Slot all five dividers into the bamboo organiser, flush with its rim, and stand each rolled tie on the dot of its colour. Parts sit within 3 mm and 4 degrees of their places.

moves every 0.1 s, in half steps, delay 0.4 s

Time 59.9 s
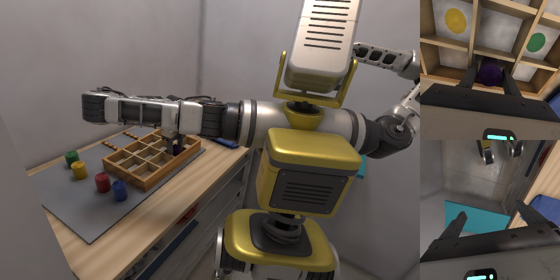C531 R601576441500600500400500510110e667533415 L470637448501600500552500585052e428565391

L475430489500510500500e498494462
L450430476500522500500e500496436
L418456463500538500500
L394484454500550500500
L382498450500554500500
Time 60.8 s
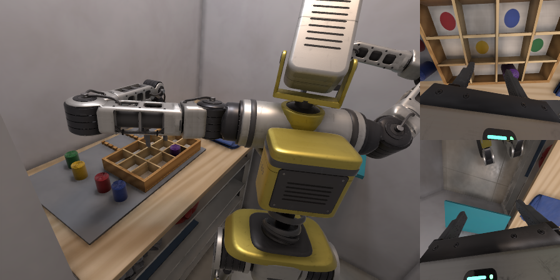C531 R601576441500600500400500510110e667533415 L447621438501600500579499561067e431561367

L382498450500556502500e508500482
L382498450500556502500e504500491
L384500450500554502500e498504502
L391506452500552502500e494504511
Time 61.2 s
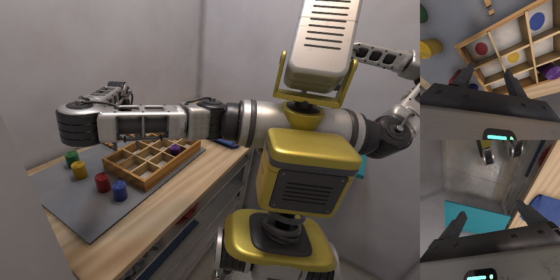C531 R601576441500600500400500510110e667533415 L420621427501600500597499525067e435561356

L403514460500546502500e490506521
L439528477498528502500e490512519
L476538493498512500500
L497528503
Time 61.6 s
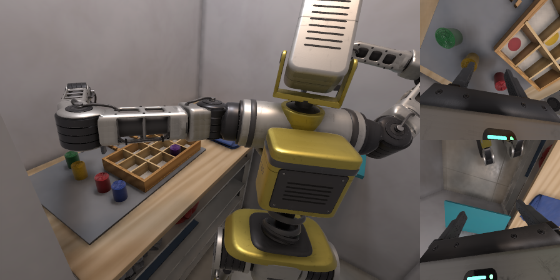C531 R601576441500600500400500510110e667533415 L395622415501600501599499485067e435561355

L500510502
L500500502500500502500
hold
L500502502
